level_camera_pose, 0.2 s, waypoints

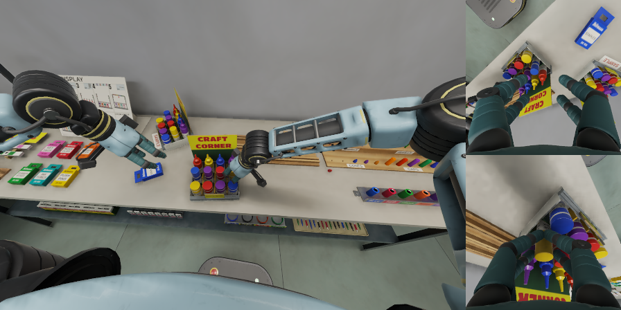R 13 496 309, -23 94 25, -74 0 -68, 0, tips 18 -6 130, 19 8 130, -19 23 131, -19 -21 131. L -229 341 273, 25 93 26, -76 2 66, 45, tips 18 31 131, 19 -31 131, -19 -31 131, -19 31 131. Base. Camera 597, 0 78 62, 100 0 0
R503624327477594525426500432000t500500500i500500500m500500500r500500500 L443585318525593526424502566045t500500500i500500500m500500500r500500500 B500500500

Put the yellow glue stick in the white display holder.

R503625327477594526426500433000t500502499i500497499m500496499r500504499 Lt500501500
